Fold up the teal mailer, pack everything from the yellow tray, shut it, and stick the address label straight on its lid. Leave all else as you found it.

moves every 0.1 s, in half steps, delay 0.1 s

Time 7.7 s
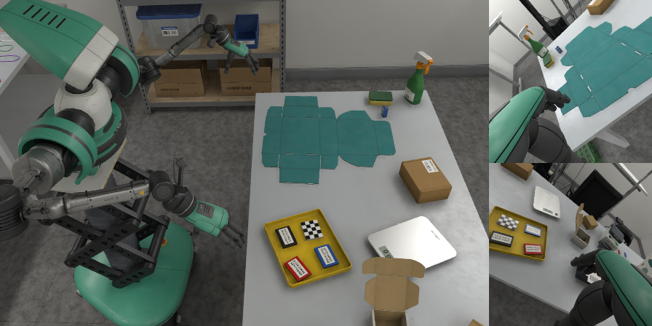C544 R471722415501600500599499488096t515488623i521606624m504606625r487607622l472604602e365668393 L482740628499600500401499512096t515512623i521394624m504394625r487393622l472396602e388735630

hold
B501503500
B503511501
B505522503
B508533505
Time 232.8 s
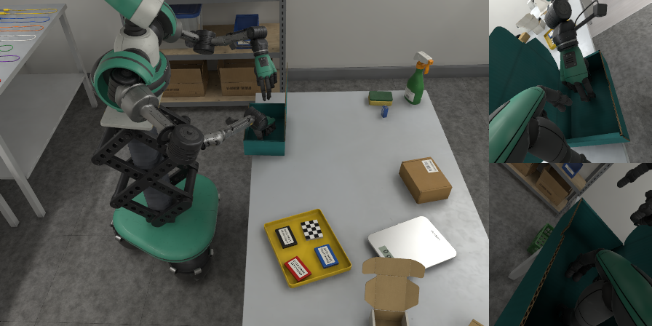C544 R503786579514599500515498599043t516521624i524578625m506580625r490540566l478539560e444715492 L503756616500600500475500597093t515508624i522398625m505401626r488451606l479459589e442739690

Rt501499501i499495500 Lm500497500r501471500l495459497
Rt501498501 Lr501487498l500484494
Rt501497501i500496500 L504498499500492500500t500496501i500507501m500504500r500501499l501506503
Rt502495501i500497501 L500482494500460500500t500490501i500513501m500510500r500510500l501505502
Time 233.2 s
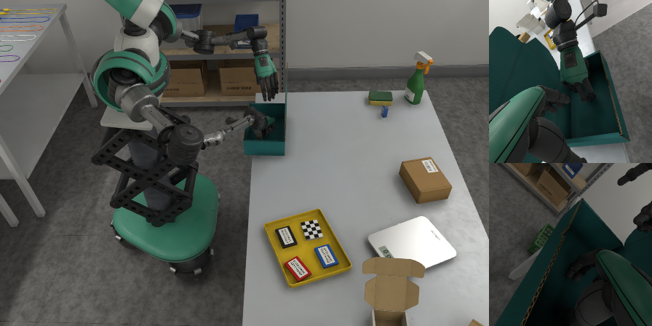C544 R503786579514599500515498599043t515520624i523577625m506580625r490540566l478539560e445715492 L503756616500600500475500597096t515512623i521394624m504393625r488396622l471400604e442739690

Rt502494501i501498501 L495466491500430500500t500486501i500515501m500512500r500511500
Rt501493501 L493456487496416496500t500487500i500511500m500512500r500511500l501503501
Rt501492501i501500500 L495452486492416488500t500495500i500505500m500511500r500504500l500503501
Rt501491501i500501500 L496450481484420477500t500495500i500503500m500505500r500504500
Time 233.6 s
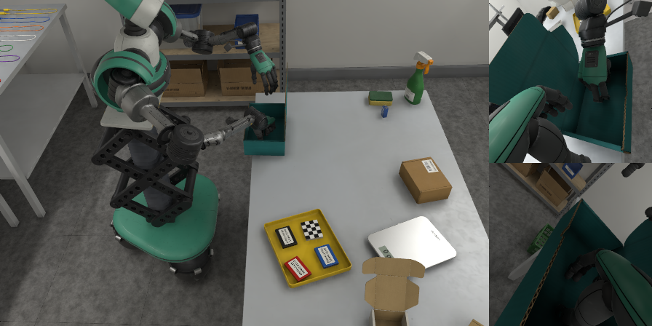C544 R503786579514599501514497599044t515519624i523576625m506580625r490540566l478539560e445715492 L502750615501600500439501579075t515498624i521410625m504406625r488407622l473408608e440740691

Rt501490501i500502500 L496450479479426462500i500501500m500499500r500503500e481532480
Rt501488501i500503501 L504448475476436454500t500492500i500503500m500499500e478538471
Rt501487501 L512448469475448447500t500499500i500501500m500502500e483534464
Rt501486501i501504501 L530446461475468441500t500496500i500503500e487526471
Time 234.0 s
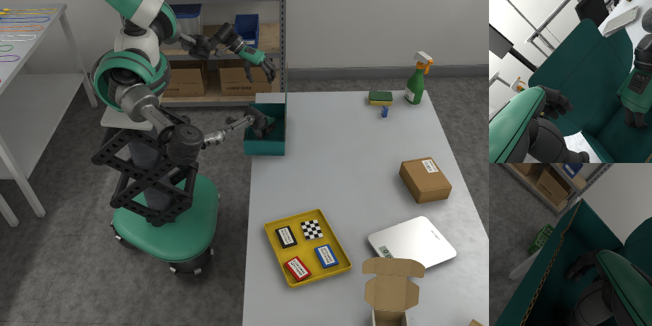C544 R503786579514599500515498599044t515519624i523576625m506580625r490540566l478539560e445715492 L502739611526596493411527537067t515493624i521413625m504409625r488412622l473413610e437746688

Rt501486501i501505501 L545450455478486438500t500502500i500499500e488522478
Rt501486500i501506500 L564458454482498440500e489514485
Ri501506500 L572470457486506444500
Rt500489500i501507500 L570496467490508452500
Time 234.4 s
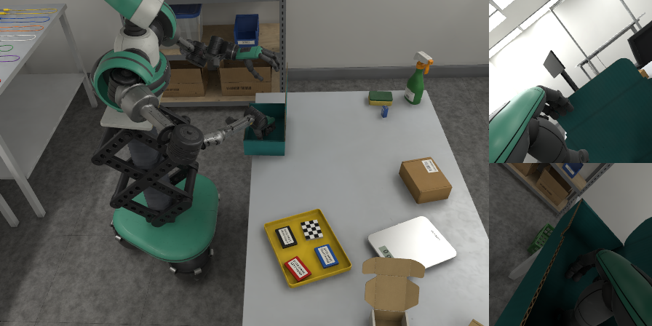C544 R503786579514599500515498599050t516514625i523577625m506580625r490540566l478539560e445714492 L511727603564575484427566516064t515492624i521414625m504412625r488412622l473413610e435750683

Ri501507501 L559518478492504456500t500501500
Ri501508501 L540534487490502457500
Rt500495500 L521540494489502456500e440540477
Rt500498500i501508501 L504540499489500456500e447530484
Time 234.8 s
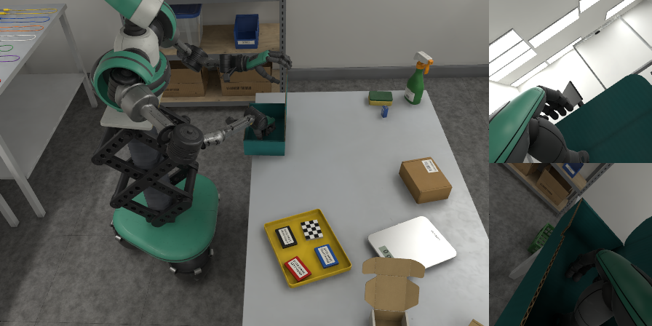C544 R503786579514599500515498599056t515507625i523578625m506580625r490540566l478539560e445714492 L523726597584549478453587512065t515493624i521413625m504413625r488412622l473413610e429755679

Rt500499500i501509501 L496538498489500456500e472512499
L489534497489500456500e495498510
Rt500501500 L486538497490502460500i500503500l499498499
Rt500501500i502509500 L483542499494502470500l499498499
